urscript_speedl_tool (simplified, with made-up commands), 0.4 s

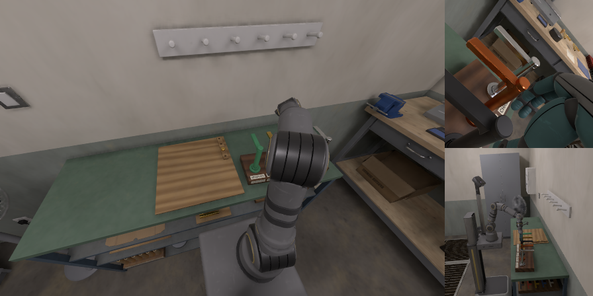R 337 470 475, 2 100 0, 99 -2 15, 41, tips 13 13 105, 18 66 106, 4 66 106. Base. Camera 688, 0 73 68, 100 0 0

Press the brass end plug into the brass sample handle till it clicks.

speedl(in_tool([0.060, -0.104, -0.054, 0.02, 0.02, -0.21]), a=5)
rq_move(122)
set_thumb([0.000, 0.000, 0.000])
set_index([0.000, 0.000, 0.000])
set_middle([0.000, 0.000, 0.000])
set_base([0.000, 0.000, 0.000])
